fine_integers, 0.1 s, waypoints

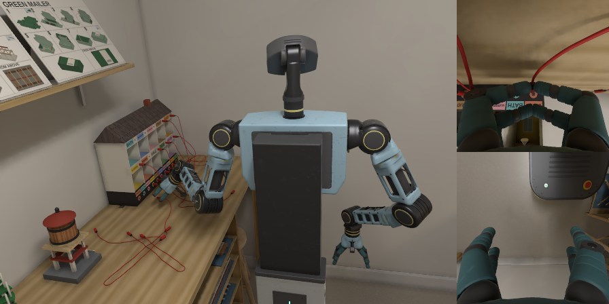R 265 -200 657, 0 0 -100, 0 100 0, 112, tips 19 -66 131, 19 66 131, -19 66 131, -19 -66 131. L 300 671 883, 2 71 -71, -100 3 0, 2, tips 19 8 109, 19 -10 109, -19 -5 108, -19 5 108. Base. Camera -1065 -129 1681, 89 28 -36, 27 -96 -8
26462,-19953,65731,1,-31402,23,11170,1857,-6587,13115,1857,6572,13120,-1857,6572,13120,-1857,-6572,13120,29964,67120,88273,-17332,17783,7216,166,1855,828,10919,1857,-958,10912,-1857,-516,10764,-1857,479,10751,0,0,0

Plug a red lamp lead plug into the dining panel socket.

26456,-19961,65725,1,-31399,27,11170,1857,-6583,13117,1857,6567,13123,-1857,6567,13123,-1857,-6567,13123,29907,71795,87567,-17406,17841,7076,87,1855,-571,9719,1857,1042,8912,-1857,1184,9064,-1857,-1221,9051,-30,1,0
